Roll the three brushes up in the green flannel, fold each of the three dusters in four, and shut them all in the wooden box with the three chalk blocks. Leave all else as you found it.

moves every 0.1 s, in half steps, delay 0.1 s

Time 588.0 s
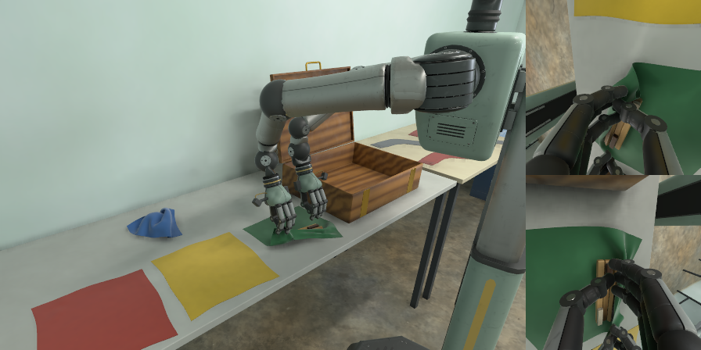C525 R548659518527591467558458431000t500493643i523503646m500507648r477502646e587551564 L519659493527591467442542570000t500508644i523510641m500492648r477507641e512547461

hold
L502498500500500500500
L502498500
hold
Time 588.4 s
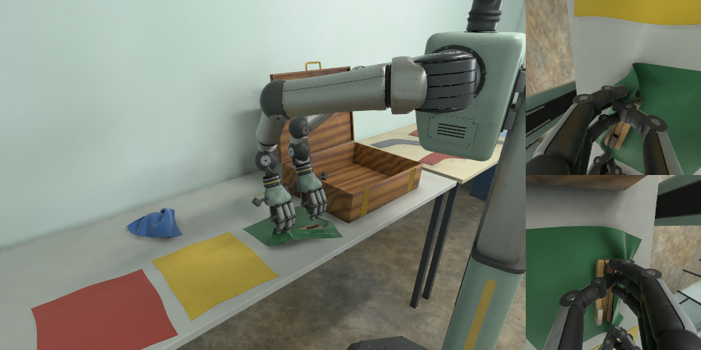C525 R549659518527591467558458430000t500493643i523503646m500507648r477502646e587551564 L519659493527591467442542570000t500508644i523510641m500492648r477507641e512547461

hold
R510492494506500506500
R514486488514500512500t500499501m500498499r500501500
R516484486516500514500t500495501i500505501m500502499r500506500
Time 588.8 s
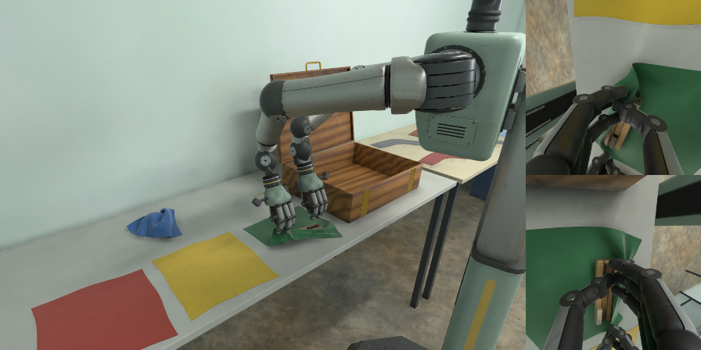C525 R549658517524592470559462429000t500493643i523503646m500507648r477502646e588550565 L519659493527591467442542570000t500508644i523510641m500492648r477507641e512547461

R518486486516502514500
R518488486516502514500t500492501i500509500m500505499r500509500
R518490486516500512500t500497501i500504500m500503500r500504501
R520494482514500512500t500495501i500506500m500505500r500506501e494488496
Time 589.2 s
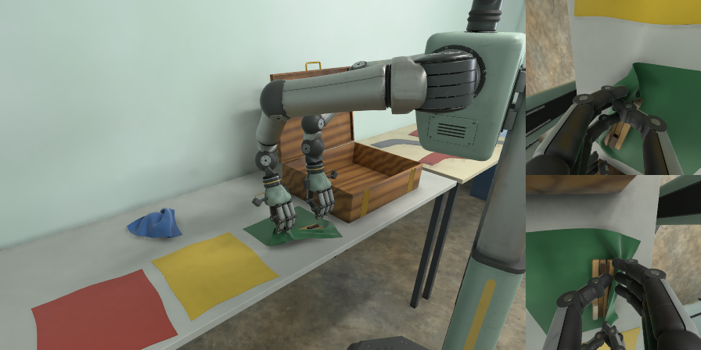C525 R552656515514597482562477425005t500488644i523509646m500510647r477509646e589547569 L519659493527591467442542570000t500508644i523510641m500492648r477507641e512547461

R524496480514500512500
R526498480514500512500t500495501i500507501m500505500r500506500
R524500480514500512500t500498501i500502501m500501500r500502500
R526502478512500510500t500496500i500505500m500504500r500504500
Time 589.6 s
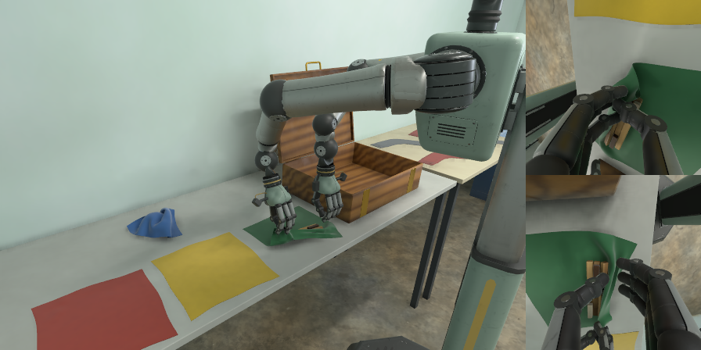C525 R557656511506600493563491423013t500484645i523514647m500515647r477515647e588545568 L519659493527591467442542570000t500508644i523510641m500492648r477507641e512548461

R524502478512500510500t500493500i500506500m500506500r500506500
R516500488508500506500t500490500i500510500m500510500r500510500
Rt500490500i500509500m500510500r500510500
hold
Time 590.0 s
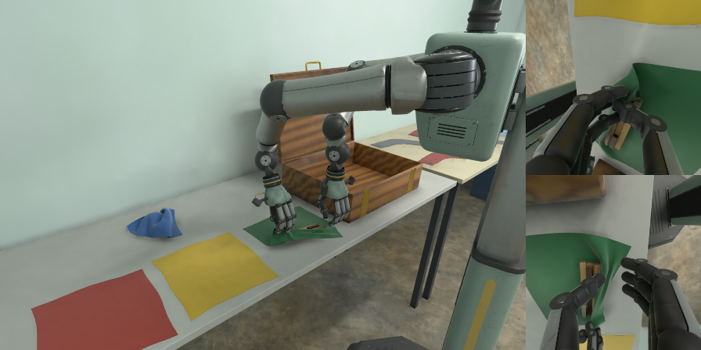C525 R560656507500600500564500423030t500476645i523523647m500523647r477523647e586546564 L519659493527591467442542570000t500508644i523510641m500492648r477507641e512548461

hold
Ri500502500r500501500
hold
hold
